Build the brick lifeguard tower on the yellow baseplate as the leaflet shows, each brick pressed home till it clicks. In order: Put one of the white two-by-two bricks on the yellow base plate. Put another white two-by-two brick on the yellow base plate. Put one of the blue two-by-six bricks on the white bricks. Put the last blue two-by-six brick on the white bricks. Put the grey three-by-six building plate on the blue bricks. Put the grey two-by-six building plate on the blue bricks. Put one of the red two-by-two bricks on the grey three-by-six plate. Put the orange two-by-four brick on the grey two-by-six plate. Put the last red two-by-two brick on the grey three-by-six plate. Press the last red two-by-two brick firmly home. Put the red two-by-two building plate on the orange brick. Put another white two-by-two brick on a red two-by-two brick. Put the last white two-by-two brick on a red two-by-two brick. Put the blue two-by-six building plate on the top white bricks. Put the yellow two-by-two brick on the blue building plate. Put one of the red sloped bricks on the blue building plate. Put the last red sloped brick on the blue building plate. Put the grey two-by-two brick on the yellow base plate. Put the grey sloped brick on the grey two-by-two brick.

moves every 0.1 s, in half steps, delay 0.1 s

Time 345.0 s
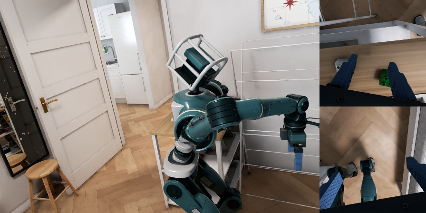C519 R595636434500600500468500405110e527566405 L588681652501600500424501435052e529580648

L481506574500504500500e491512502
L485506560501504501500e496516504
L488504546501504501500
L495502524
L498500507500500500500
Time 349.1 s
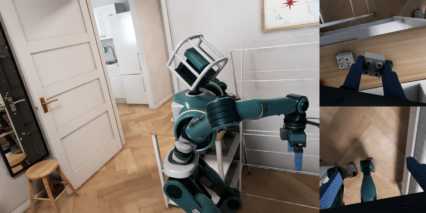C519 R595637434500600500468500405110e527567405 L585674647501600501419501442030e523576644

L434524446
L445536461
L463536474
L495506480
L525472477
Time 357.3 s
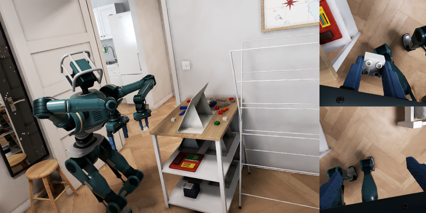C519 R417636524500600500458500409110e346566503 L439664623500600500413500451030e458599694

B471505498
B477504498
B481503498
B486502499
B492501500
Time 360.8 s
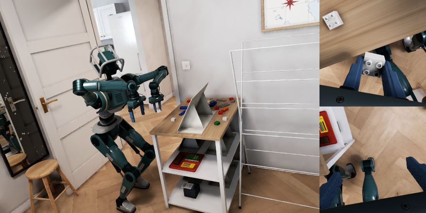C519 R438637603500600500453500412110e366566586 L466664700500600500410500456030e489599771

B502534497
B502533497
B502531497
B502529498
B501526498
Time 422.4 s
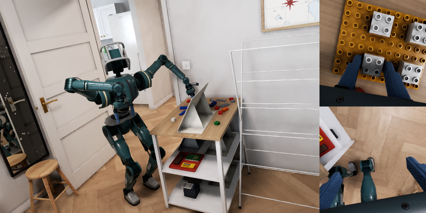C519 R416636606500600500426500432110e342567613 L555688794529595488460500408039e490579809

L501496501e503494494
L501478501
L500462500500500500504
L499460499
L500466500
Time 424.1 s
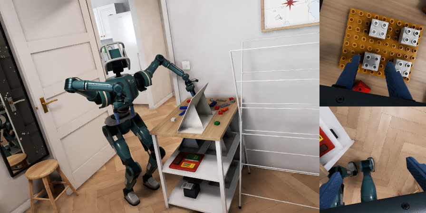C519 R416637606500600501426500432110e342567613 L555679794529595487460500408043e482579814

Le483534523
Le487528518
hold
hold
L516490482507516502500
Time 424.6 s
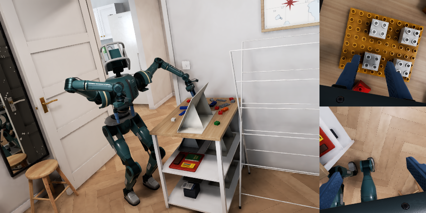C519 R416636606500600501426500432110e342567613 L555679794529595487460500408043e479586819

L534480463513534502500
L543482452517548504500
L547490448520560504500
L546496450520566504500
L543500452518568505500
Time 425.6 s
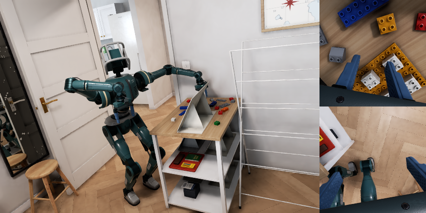C519 R416636606500600500426500432110e342566613 L574676772513599494402512487043e501606806

L543510452510568507500
L545514448507566507500
L545518448507562507500
L537524458505546506500
L527526473504530502500
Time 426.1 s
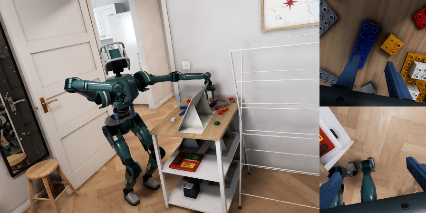C519 R416636606500600500426500432110e342566613 L586679758503600497413504549043e513621785

L513518488503516500500
hold
hold
hold
L501500501499480499540
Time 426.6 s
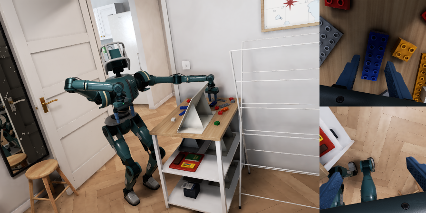C519 R416636606500600500426500432110e342566613 L589683754501600499420501561043e516624775

L500500500500460500540
L499500501500446500540e498496504
L500500500500438500540
L499500501500436500540
L499500499500434500540
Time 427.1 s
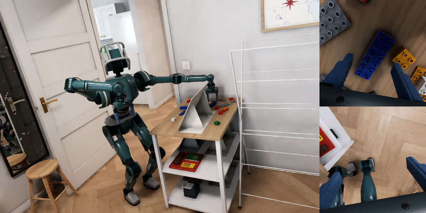C519 R416636606500600500426500432110e342566613 L589683755501600499404501526070e516623776

L500500500500432500500
L500500500500434500500
L499500501500434500500
L497500500500434500500
L499500501500434500500
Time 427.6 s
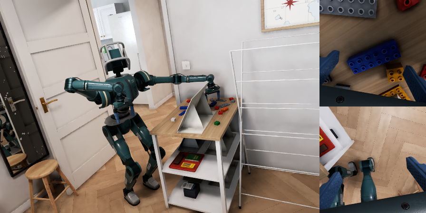C519 R416636606500600500426500432110e342566613 L589683755501600500407501464110e516624776

L500500500500436500500
L500500500500444500500e500496500
L500500500500454500500
L500500500500474500500
hold
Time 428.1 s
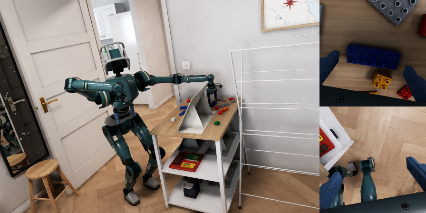C519 R416636606500600500426500432110e342566613 L589683755501600500439500420110e516624776

hold
L500500500500500500500
hold
L500502500
L500514500
L500526500
L500528500
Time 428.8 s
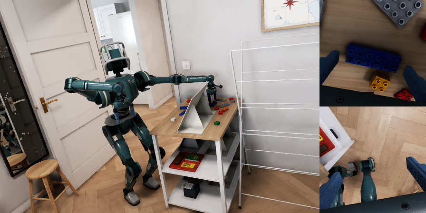C519 R416636606500600500426500432110e342566613 L589685755500600500442500418110e516624775

L500526500
L500518500
L501510499499500501460
L501502499500500500460
L500500500500500500460
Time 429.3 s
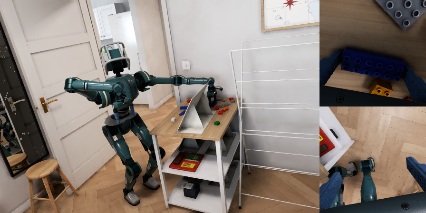C519 R416636606500600500426500432110e342566613 L589690755500600500442499418099e516627773

L499500501500500500460
L500496500500500500490
L500474500500498500490
L496448501500494500490
L473434506500484500500
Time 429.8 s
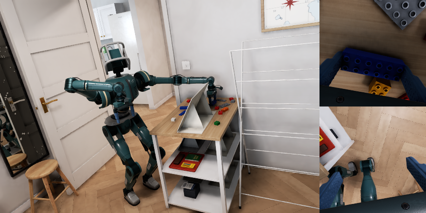C519 R416637605500600500426500432110e342566613 L589686755500600500443500418094e516626774

L447434511500474500500
L424446515500464500500
L410460512499456501500
L404472502499450501500
L400480492500446503500
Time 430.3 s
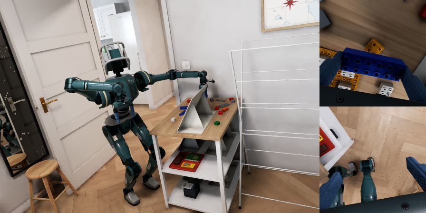C519 R416636606500600501426500432110e342566613 L571671758501600500471500404094e508616796

L403488478498444504500
L408496462497442503500
L416504447499444501500
L422510436499448501500
L432516429499454501500
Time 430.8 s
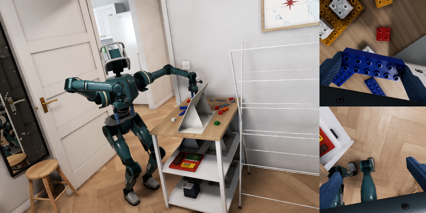C519 R416636606500600500426500432110e342566613 L546670748500600500523500403094e500604807

L443524430499460501500
L458534443500470503500
L472538458500478500500
L485526478500488500500
L495510494
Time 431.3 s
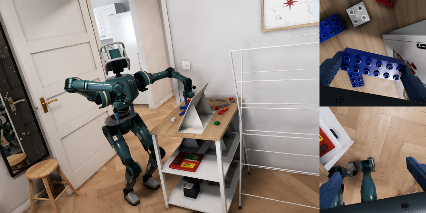C519 R416636606500600500426500432110e342566613 L534677733500600500551500414094e504611802

hold
hold
hold
B500500507
B500500519
B500501532
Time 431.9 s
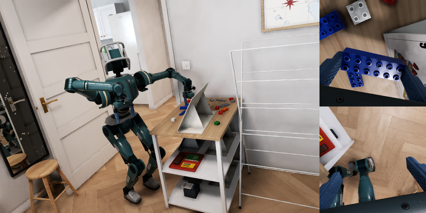C519 R416637606500600501427500432110e343566613 L534678734499600500552500414094e504612802

B500501544
B500502555
B500502563
B500502569
B500502573
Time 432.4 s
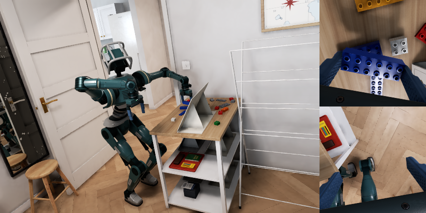C519 R438637612500600500440500420110e364566606 L530678760499600499566500425094e489612822

B500502574
B499502573
B499502570
B500502564
B500501556
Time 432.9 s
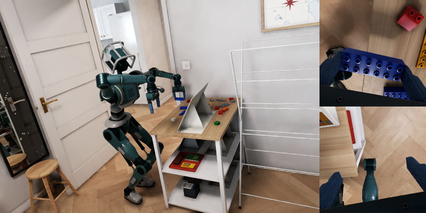C519 R467636630499600500464500407110e399566604 L516678797500600499584500446094e459612845

B500501546
B500501535
B500501522
hold
B502505501
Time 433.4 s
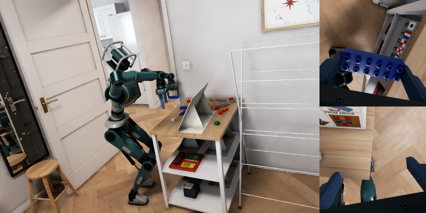C519 R482636644499600500480500402110e418566607 L503678816500600499592500460094e439612855

B504513499
B506521500
B507525500
B507525500
B506520500
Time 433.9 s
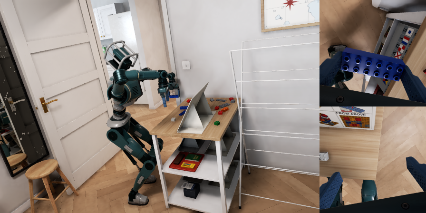C519 R486636651500600500480500402110e422567614 L507678824500600499592500460094e443612862

B503512500
hold
hold
hold
hold
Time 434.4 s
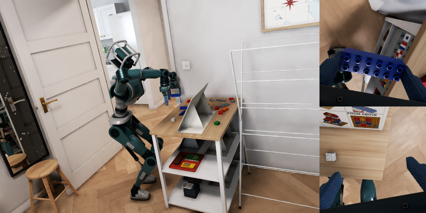C519 R488636656500600500480500402110e425566620 L509678829500600499592500460094e446612867

hold
hold
L513490482
L530480462
L545482445
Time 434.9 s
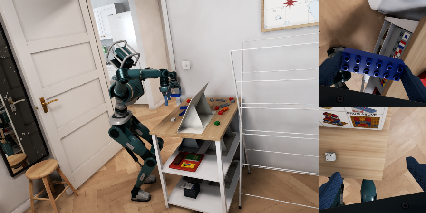C519 R488636656500600500480500402110e425566619 L511676826500600499592500460094e447613867

L558488436
L564494430
L565498429
L565502429
L565502429
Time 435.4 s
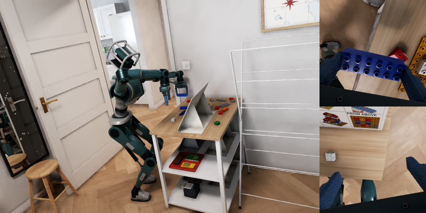C519 R488636656500600500480500402110e425566620 L527674808499600499592500460094e466628855

L567504428
L567506428
L564510430
L564512430e551500426
L556516437e542496431
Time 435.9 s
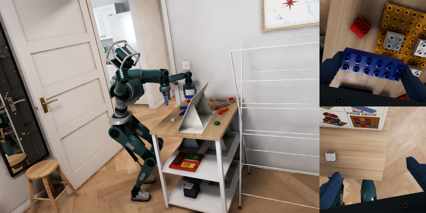C519 R488636656500600500480500402110e425566620 L545676788499600499592501460094e484634834

L547518448
L536524462
L525524477
L512514489
hold
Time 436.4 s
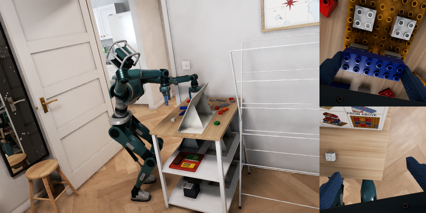C519 R488637656500600500480500402110e425566620 L555681777499600499592500460094e492634819

hold
L500502500
hold
L500504500
L501506499
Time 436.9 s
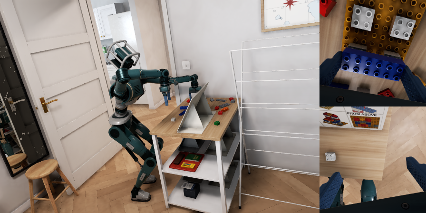C519 R488636656500600500480500402110e425566620 L555681777500600499592500460094e492634818

L501508499499500499500
L500508500
L500506503
L500510500
L500518500
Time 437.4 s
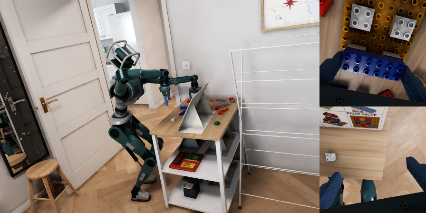C519 R488636656500600500480500402110e425566619 L555682777500600498592499460094e492635818

L499526501
L499532501
L499534501
L499532501
L499530501
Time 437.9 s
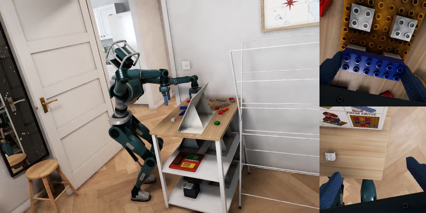C519 R488636656500600500480500402110e425566619 L555683777501600499592499460094e492635818

L499518501
L499508501
L499506501
hold
L500504500
hold
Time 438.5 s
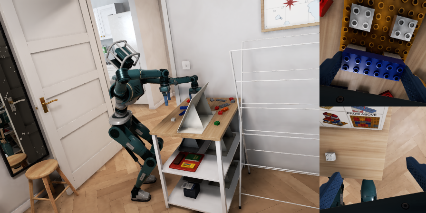C519 R488636656500600500480500402110e425566619 L555683777500600499592499460094e492636818

L500504500499500501510
L499504501499500501509
hold
L500504500
L500500500
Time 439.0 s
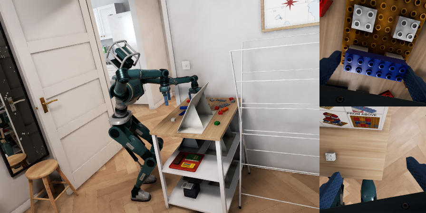C519 R488636656500600500480500402110e425566619 L555683777500600498592499460103e492636818

L500476500501500501500
L496450498500506500460
L483442491500522500460
L469450485500540500460
L460464477500556500467e498486518
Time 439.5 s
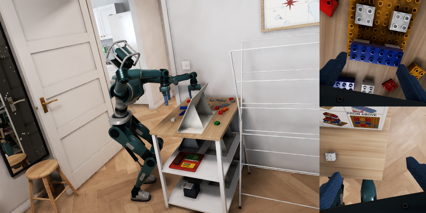C519 R488636656500600500480500402110e425566620 L553674776500600498586499450081e492633819

L450478472501564501500
L449488471501564501500
L450496472500564500500
L453504473500566500500
L454510474500566500500
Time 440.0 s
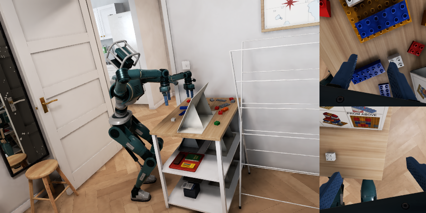C519 R488636656500600500480500402110e425566620 L539669768500600499542499409053e491632824

L454516474501564501500
L454522474501564501500
L459534476499564501500
L463544480499558501500e493510507
L477546486500544500500
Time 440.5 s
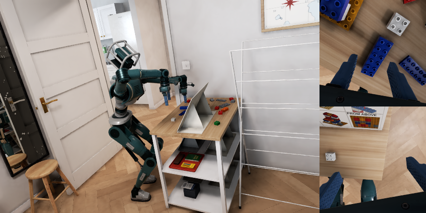C519 R488636656500600500480500402110e425566620 L527676762500600500482500402053e489635825

L488540492500530500500
L494524497500514500500
hold
hold
hold
L500514500
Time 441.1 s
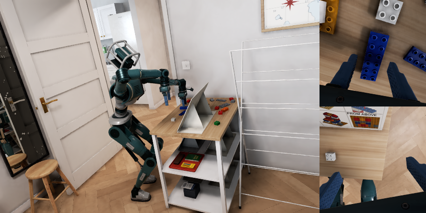C519 R488636656500600500480500402110e425566620 L525683760500600500464500407053e488637825

L500526500
L501530499
L501524499
L500516500
L500508500
